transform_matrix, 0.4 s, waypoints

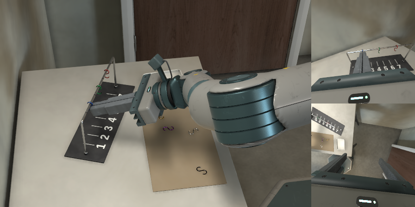R 557 -459 355, 0 0 -100, 0 -100 0, 128. L 728 -49 98, 85 -32 -41, -35 -94 1, 1. Camera 703 870 927, -9 -74 -67, -99 13 -1
right matrix: 1.000 0.000 -0.002 0.557 0.000 -1.000 0.002 -0.459 -0.002 -0.002 -1.000 0.355; gripper: 0.128
left matrix: 0.386 -0.349 0.854 0.728 -0.138 -0.937 -0.320 -0.049 0.912 0.005 -0.410 0.098; gripper: 0.001

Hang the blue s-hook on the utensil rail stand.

right matrix: 1.000 0.000 -0.001 0.557 0.000 -1.000 0.001 -0.459 -0.001 -0.001 -1.000 0.355
left matrix: 0.386 -0.348 0.854 0.728 -0.138 -0.937 -0.320 -0.049 0.912 0.005 -0.410 0.096; gripper: 0.015
